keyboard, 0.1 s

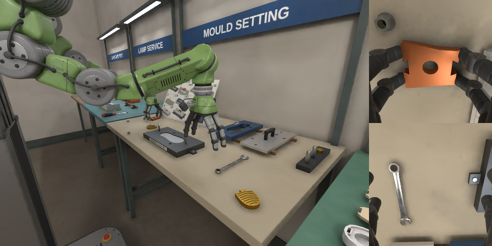R 57 225 560, 0 100 0, -60 0 80, 126, tips 18 -74 147, 18 74 147, -18 74 147, -18 -74 147. L -229 311 1204, 0 100 0, 73 0 68, 59, tips 18 37 146, 18 -38 146, -18 -38 146, -18 37 146. Base. Camera 325, -1 29 96, 100 3 0

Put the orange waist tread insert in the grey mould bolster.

L> r7 x15
